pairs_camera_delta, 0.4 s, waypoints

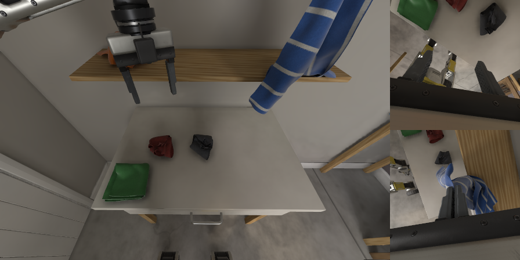R 260 -251 187, -40 39 83, 9 -88 46, 2. L -95 -88 331, 6 75 66, 91 -31 27, 77. Base. Head 0 49. Camera 1344, 0 -66 -75

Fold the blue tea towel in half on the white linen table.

R: position x=-11 y=+20 z=-26 rotation rx=-4.0 ry=-3.7 rz=+1.5 grip=-2 | L: position x=+0 y=+0 z=+0
